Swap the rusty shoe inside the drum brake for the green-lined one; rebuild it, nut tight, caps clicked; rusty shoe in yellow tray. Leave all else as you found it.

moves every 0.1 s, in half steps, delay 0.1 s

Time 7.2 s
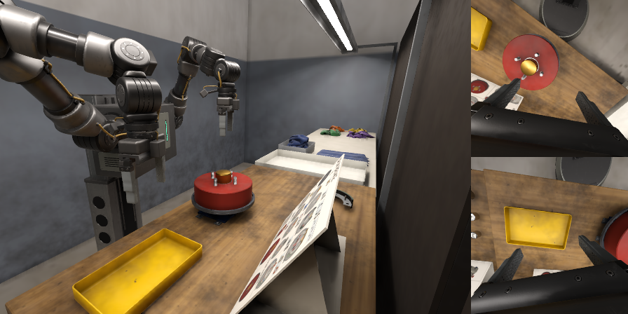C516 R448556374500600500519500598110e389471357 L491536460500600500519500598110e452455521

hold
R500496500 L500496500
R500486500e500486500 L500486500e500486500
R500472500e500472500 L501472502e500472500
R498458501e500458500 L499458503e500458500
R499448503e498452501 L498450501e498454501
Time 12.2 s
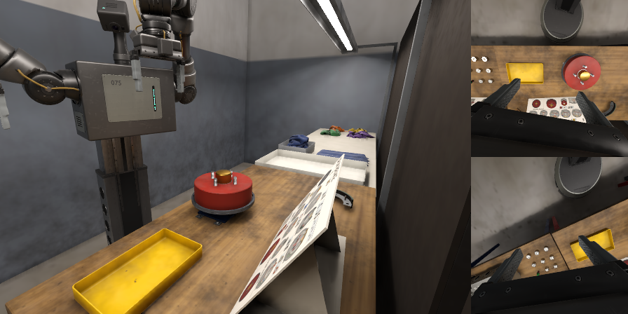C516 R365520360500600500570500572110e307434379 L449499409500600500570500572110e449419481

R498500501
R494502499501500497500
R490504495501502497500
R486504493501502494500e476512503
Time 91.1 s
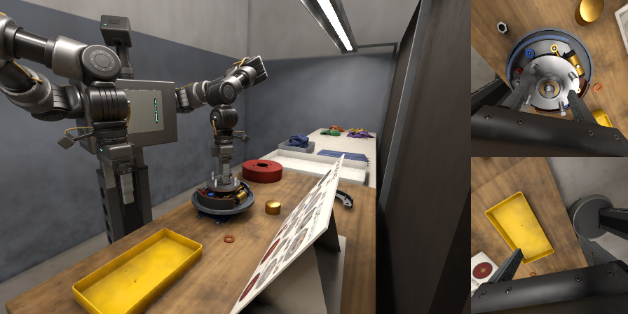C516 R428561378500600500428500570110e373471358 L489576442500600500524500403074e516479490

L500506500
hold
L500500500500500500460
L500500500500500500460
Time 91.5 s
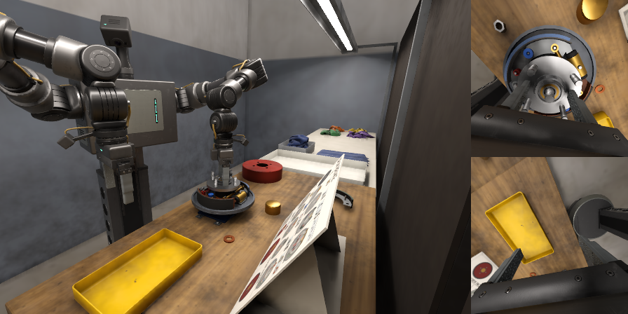C516 R428561378500600500428500570110e373471358 L489578442500600500524500403074e516480490

L500500500500500500460
L500498500500500500460
L500498500500500500490
L500498500500500500490
L500498500500500500490
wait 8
L500474500
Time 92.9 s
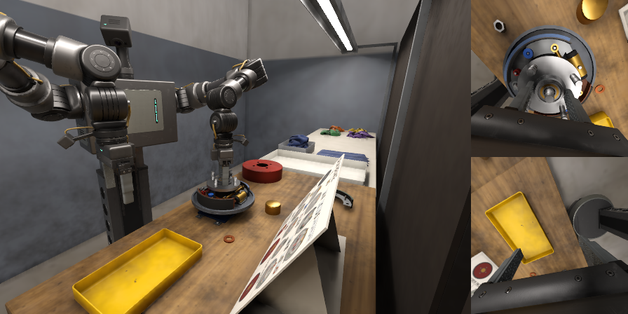C516 R428561378500600500428500570110e373471358 L489578442500600500524500403060e516480490

L500448500e489456512
L499410498
L498388501
L497364502
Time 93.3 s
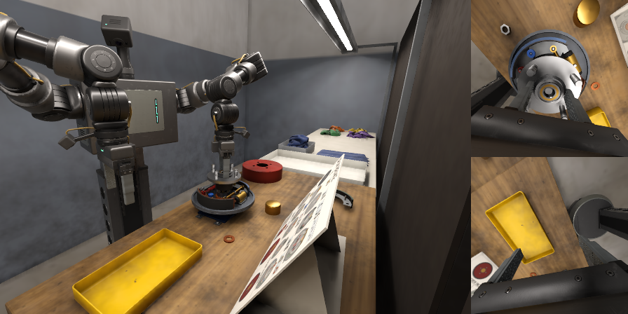C516 R428561378500600500428500570110e373471358 L490562442499600500524501403060e514470494

L503368505
L530404521
L559456543e512480563
L580506558e531510566
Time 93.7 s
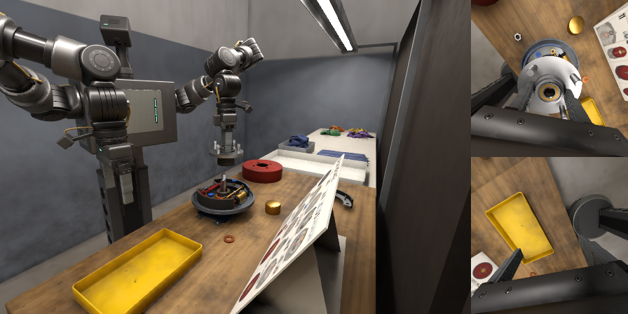C516 R427561378500600500428500570110e373471358 L495547446500600500524500403060e513461504

L582538561e537530562
L581552562e538542559
L577554560e531540556
L577552557e529542555
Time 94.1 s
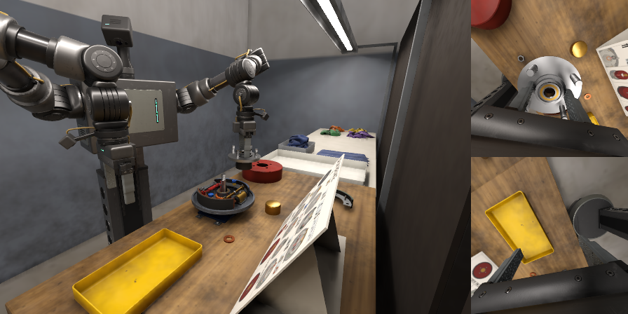C516 R428561378500600500428500570110e373471358 L512559458499600500524500403060e521469516

L576552558e526544552
L576554558e523542550
L573556558e520546542
L560562545e521558536
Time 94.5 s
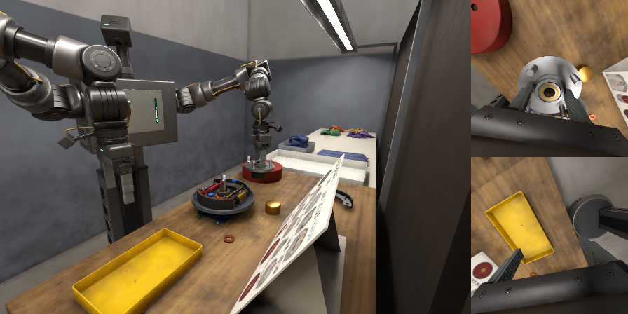C516 R428561378500600500428500570110e373471358 L528572470499600500524500403060e526478526

L542564532
L522564516
L510558508
L500546500
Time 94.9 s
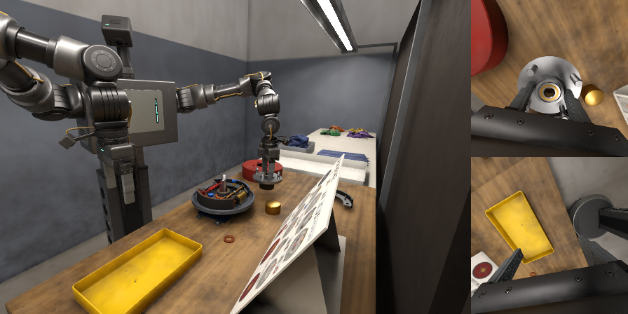C516 R428561378500600500428500570110e373471358 L535589475499600500524500403060e529490529

L496534500e507542496
L496514498e504532500
L496498500e501512502
Le499498498
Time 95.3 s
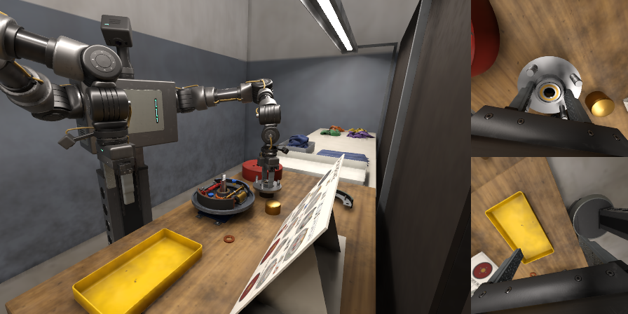C516 R428561379500600500428500570110e373471358 L535593475500600500524500403060e530496529

hold
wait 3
L496490500
hold
hold
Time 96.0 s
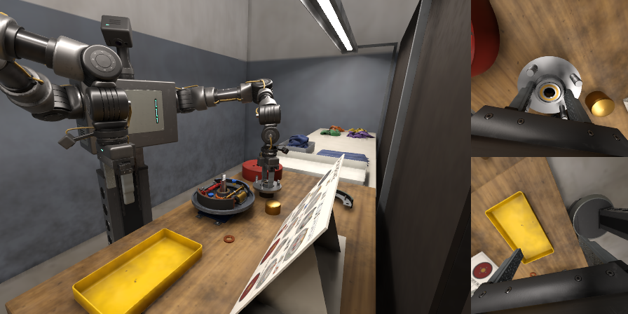C516 R428561378500600500428500570110e373471358 L534593475500600500524500403060e530496529

L496490500
hold
hold
L497500499500500500514
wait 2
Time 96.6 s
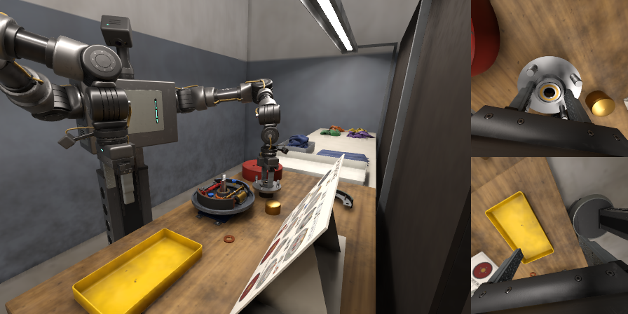C516 R428561379500600500428500570110e373471358 L534593474500600500524500403068e530496528

hold
hold
hold
L499488503
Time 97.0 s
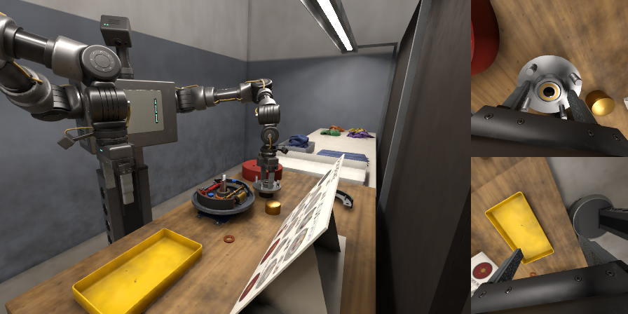C516 R428561378500600500428500570110e373471358 L534593474500600500524500403074e530496528

L498466501
L499436498
L497412499
L484400486500494500500e487438501
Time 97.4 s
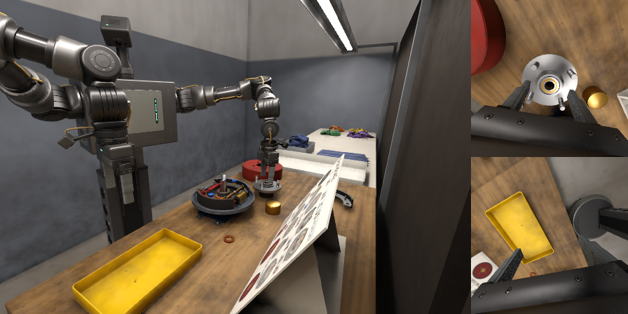C516 R428561378500600500428500570110e373471358 L534579474500600500525500403074e529490531

L463406469500484500500e484438479
L442432447500476500460e482446454
L425462432503470501460e484464432
L414482422501466502460e482476416
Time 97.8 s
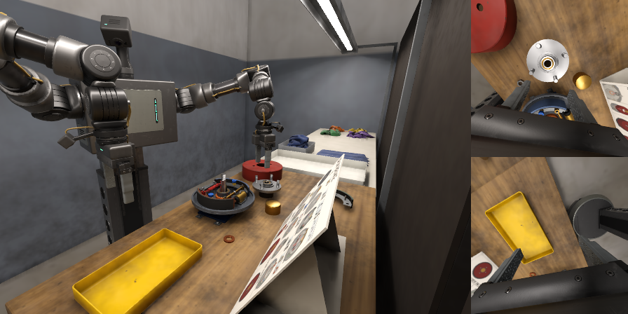C516 R428561379500600500428500570110e373471358 L524568465500600500538500408073e526479523

L410492420500462500500e477472413
L411494421500462500470e472478409
L411492421500464500500e469484408
L410494423498464501500e466492410
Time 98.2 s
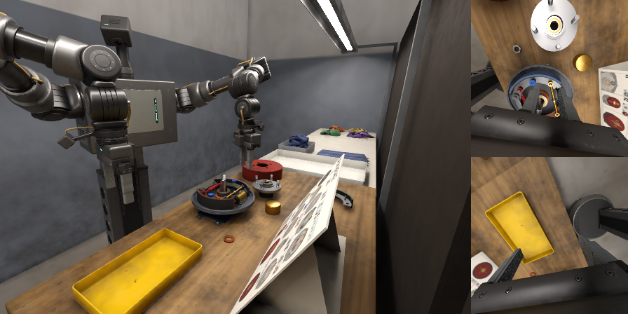C516 R428561379500600500428500570110e373471358 L503566448501600500563500422028e520475504

L411494421498464501500
L411496421501462502500
L414498422501464502500
L423516433498468501500
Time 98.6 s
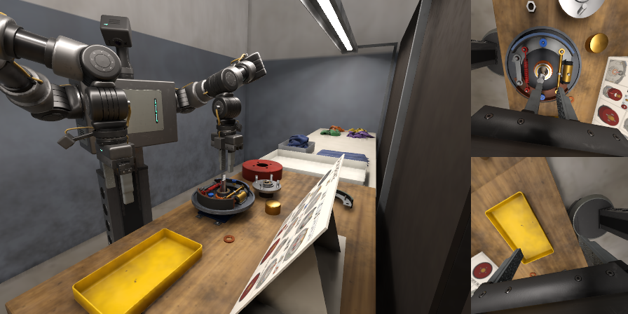C516 R428561378500600500428500570110e373471358 L485566432500600501581501441028e512475486

L444544450497476499500
L467560471500486500500
L488556489
L499538498e501522490
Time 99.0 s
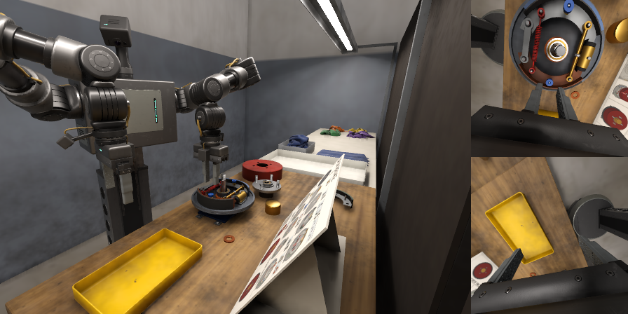C516 R428561378500600500428500570110e373471358 L479575427500600501586501448028e507483475

Le503506501
L498502501
hold
hold
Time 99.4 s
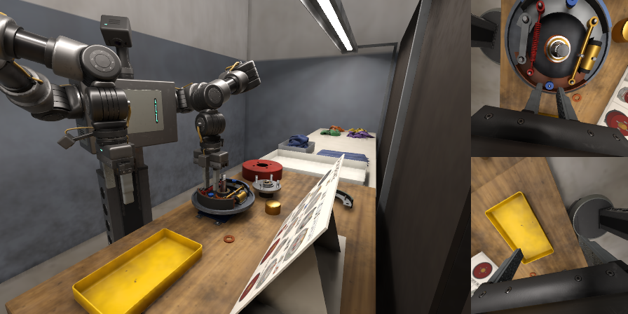C516 R428561379500600500428500570110e373471358 L479577427500600501586500448028e507484475

hold
hold
L503500501
L504500502
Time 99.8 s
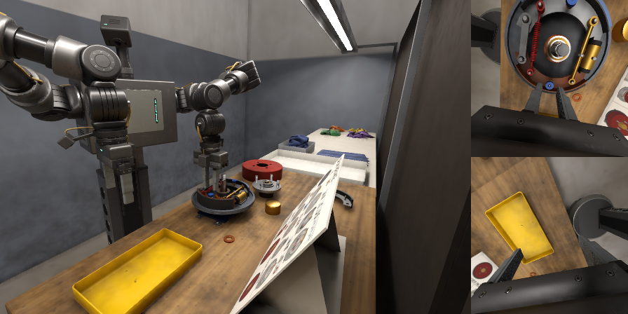C516 R428561378500600500428500570110e373471358 L480577427500600501585500448028e507484475

hold
hold
hold
L500516500
L500530500497500499500
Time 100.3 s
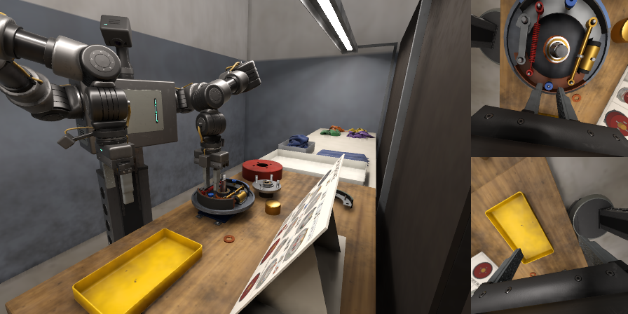C516 R428561378500600500428500570110e373471358 L480578427500600501586500448028e508485475

L498534501
L500528500
L500518500
hold
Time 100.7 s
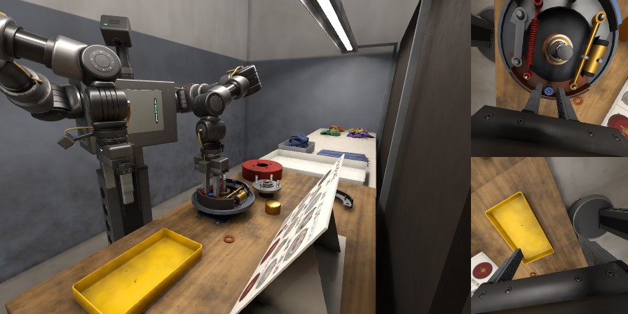C516 R428561378500600500428500570110e373471358 L480584427500600500586500448028e509489475

hold
L500498500500500500472
hold
hold
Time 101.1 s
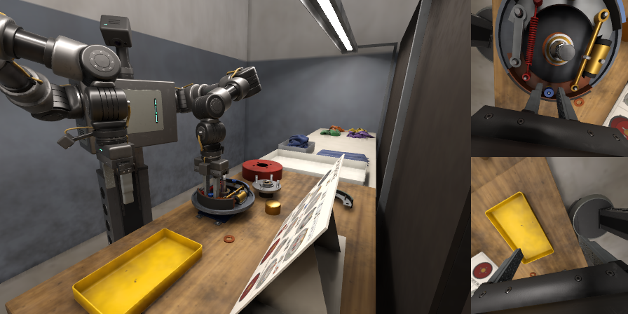C516 R428561378500600500428500570110e373471358 L480584427500600500585500448018e509489475

hold
hold
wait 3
L500480500
L501460497
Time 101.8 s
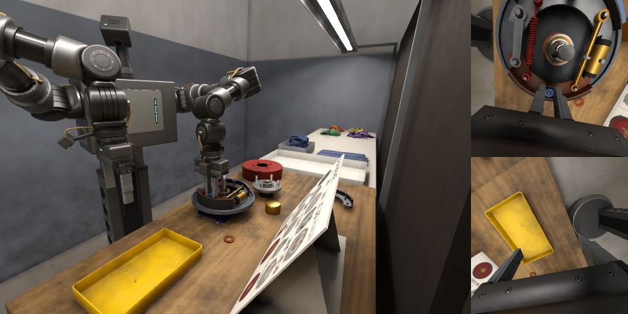C516 R428561378500600500428500570110e373471358 L480582427500600500585500448017e509489475

L501444487500506500500
L502454473500516500500
L508490442500530500500e465486463
L512530416502544499500
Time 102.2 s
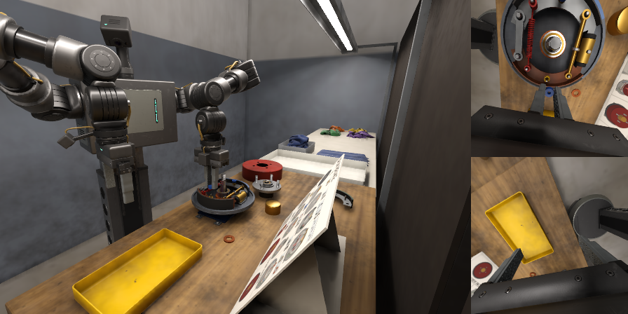C516 R428561379500600500428500570110e373471358 L481575421500600500580500439017e505483473

L515556402500550500500
L512566404499550498500
L510572422497540499500
L506576444497530499500
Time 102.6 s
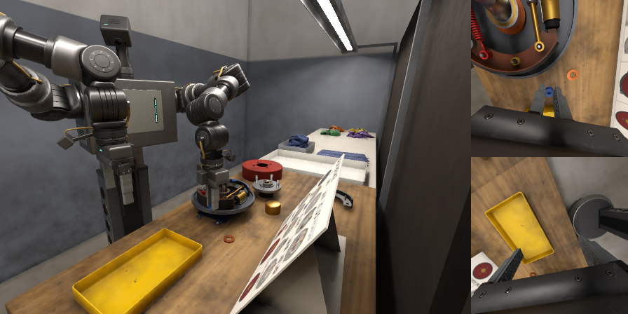C516 R428561378500600500428500570110e373471358 L483588403500600501556501417017e493492458

L506576468497518499500
L504574483499510498500
L501564494
L500548500
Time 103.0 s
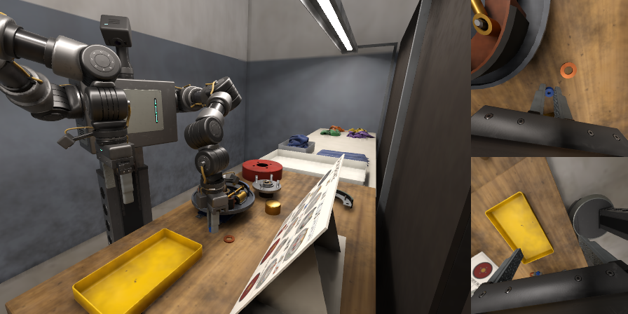C516 R428561378500600500428500570110e373471358 L484602398500600500548500412017e488504453

L500526500
L498510501
hold
hold
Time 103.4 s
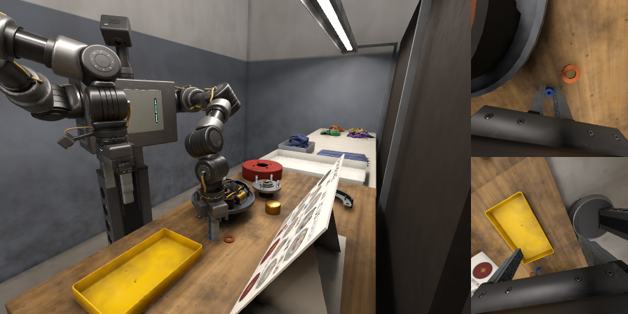C516 R428561379500600500428500570110e373471358 L484605398500600500548500412017e488506453

hold
L500502500500500500511
hold
hold
hold
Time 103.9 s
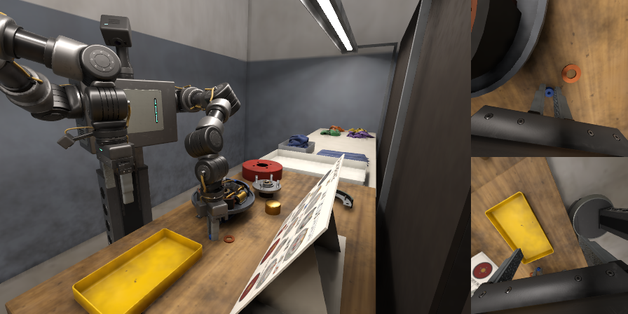C516 R428561378500600500428500570110e373471358 L484606398500600500548500412028e488506453

hold
hold
L500488500
L500468500
L501440502
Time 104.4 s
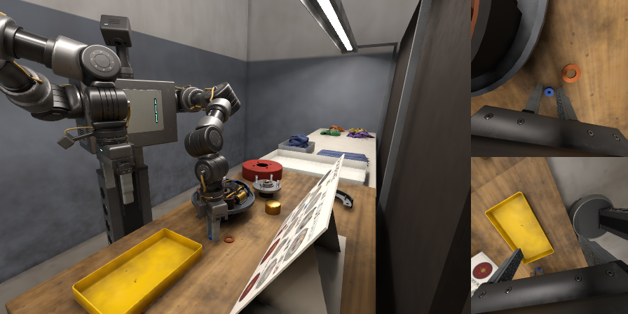C516 R428561378500600500428500570110e373471358 L484603398500600500548500412028e488504453

L499416503
L498404516500492500500
L495404537500480500500
L490420566501466502494
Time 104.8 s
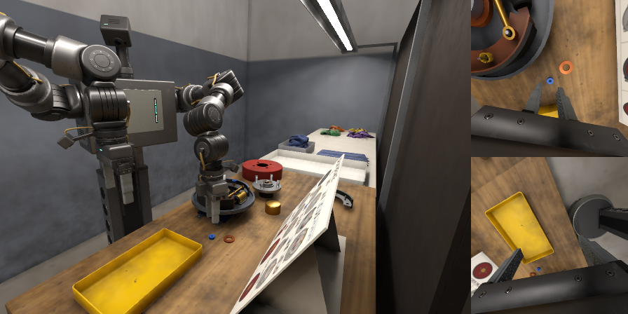C516 R428561378500600500428500570110e373471358 L483583403501600499556499417028e492492458

L489446590501454502500e562456567
L488470603501448502500
L487482601501448502500
L488494581501458502500
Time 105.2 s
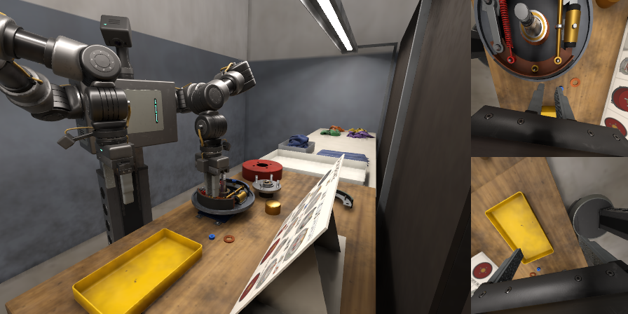C516 R428561379500600500428500570110e373471358 L481577420500600499578499437022e505486472

L492510550501472502500
L495518525503486501500
L498512508
hold
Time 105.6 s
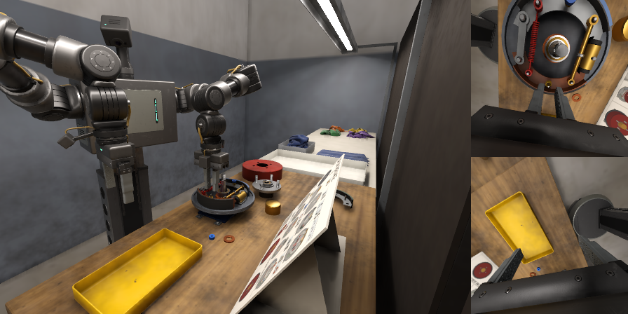C516 R428561378500600500428500570110e373471358 L480579427500600500585500448022e509487476

L498502501500500500500
hold
hold
L500516500
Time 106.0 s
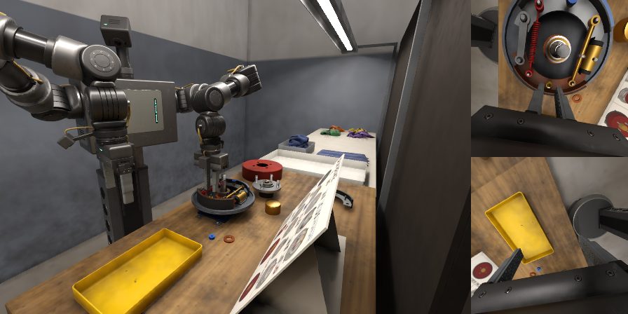C516 R428561379500600500428500570110e373471358 L480579427500600500586500448022e509488476

L500534500
L499542503
L501534502
L500520500
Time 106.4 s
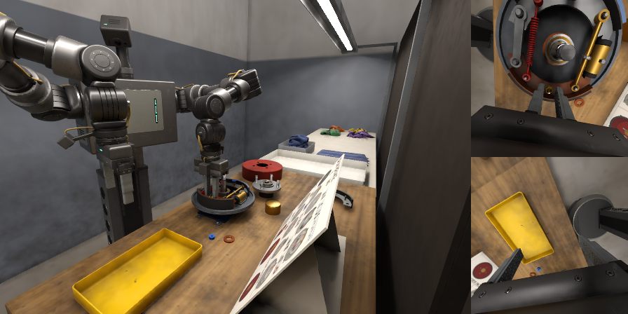C516 R428561378500600500428500570110e373471358 L480586427500600500585500448022e509493474

hold
hold
L498500501500500500478
hold
hold
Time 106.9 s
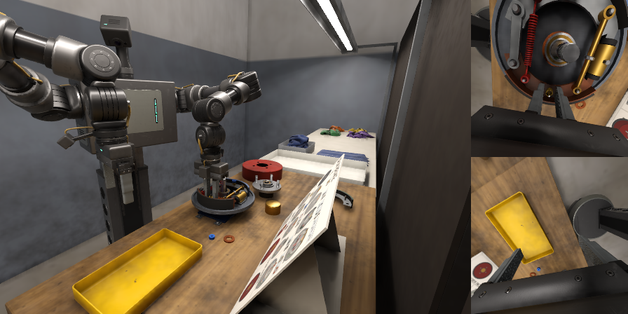C516 R428561378500600500428500570110e373471358 L480587427500600500585500448016e509493474

hold
hold
hold
L500480500
L502458499
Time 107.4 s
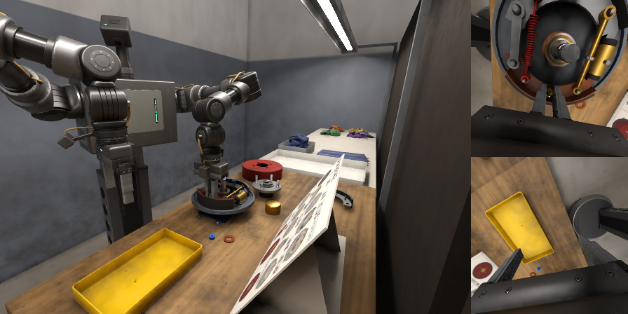C516 R428561378500600500428500570110e373471358 L480586427500600500585500448013e509493474

L503440498500496500500e494450509
L510436494500490500500e489440509
L531452478500470500500e485450503
L553478461501450502500e488482493
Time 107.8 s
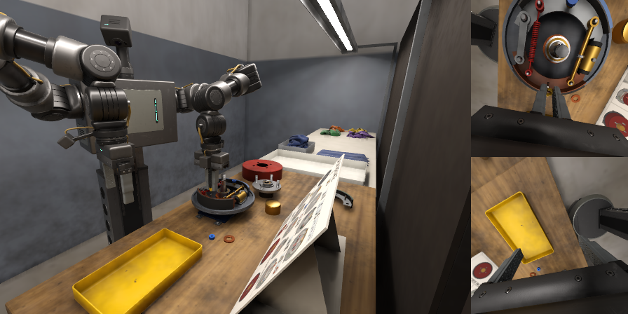C516 R428561379500600500428500570110e373471358 L482575425500600500590500456013e508483476

L569506448501434502500
L576526444500428500500
L577536443499426498500
L574538445499426498500
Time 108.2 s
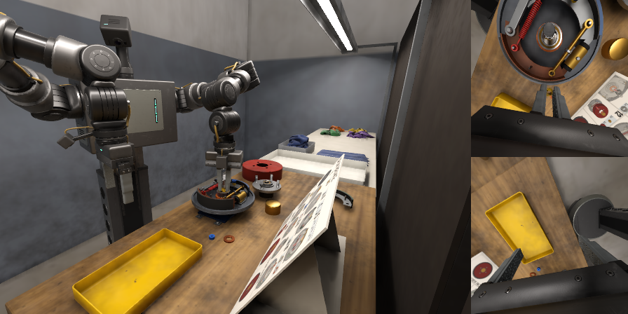C516 R428561378500600500428500570110e373471358 L497578414499600500600501503013e506488471

L567546449499432498500
L559558455501440497500
L543568467499458498500
L526574478499474498500
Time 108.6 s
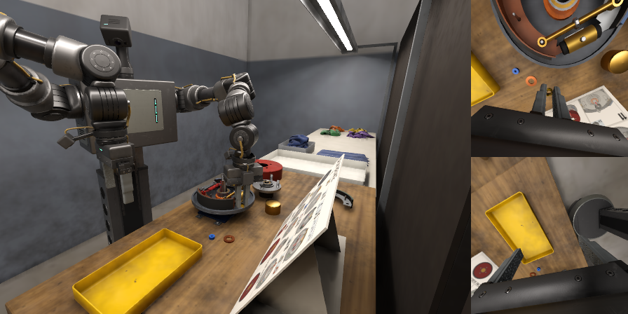C516 R428561379500600500428500570110e373471358 L508587406499600501591501541013e500501463

L513574491499488498500
L503570498
L500556500
L500542500
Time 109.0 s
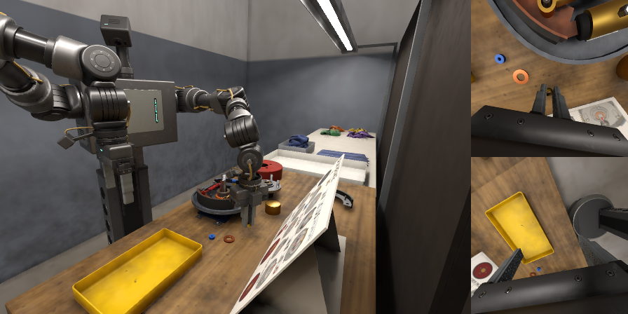C516 R428561378500600500428500570110e373471358 L510601404499600500588500548013e497511460

L499524498
hold
hold
hold
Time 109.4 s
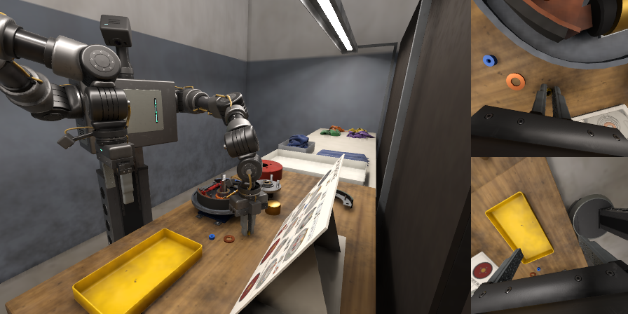C516 R428561379500600500428500570110e373471358 L510605404500600500588500548013e496513459

L501502502500500500510
L501502502500500500509
hold
hold
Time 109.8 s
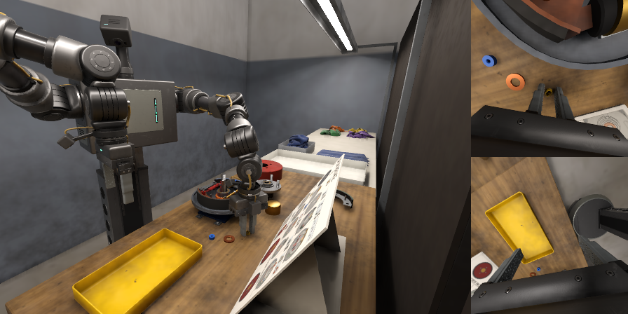C516 R428561378500600500428500570110e373471358 L510606404500600500588500548023e497514460

L498494501
L498476501
L500452500
L500422500
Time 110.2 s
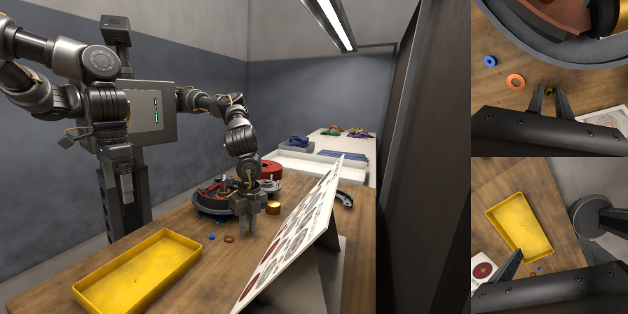C516 R428561378500600500428500570110e373471358 L510603404500600500588500548022e498510460

L498404508502504499500
L494400532502522496500e531414537
L489414560505542492494e538400556
L485438588504562488500e549404576
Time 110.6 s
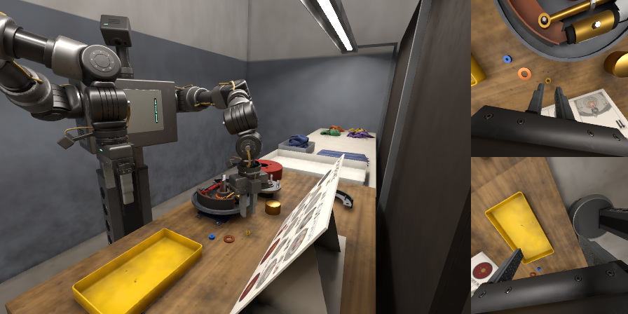C516 R428561378500600500428500570110e373471358 L509582409503600501594497535022e503494467

L480466606505572485500e549428583
L479482611502578484500e549444587
L478486609501580483500
L478488602497576485500
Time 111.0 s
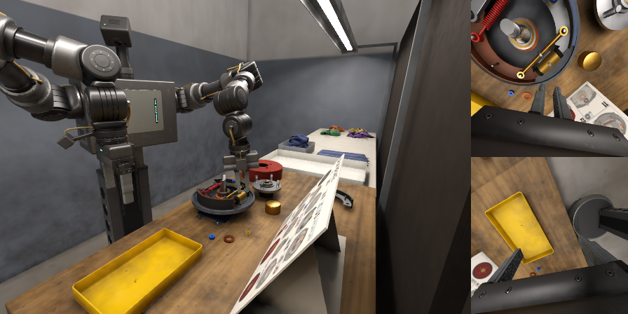C516 R428561379500600500428500570110e373471358 L505577430515599497597485484016e513481484

L479492592499568487500
L486504566499548491500
L491516537500528496500
L495516515500512500500
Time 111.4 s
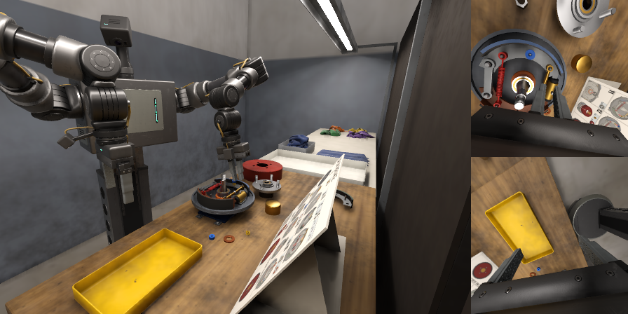C516 R428561379500600500428500570110e373471358 L503576444520597489585478452016e518479495

L499508503
hold
hold
L498500501
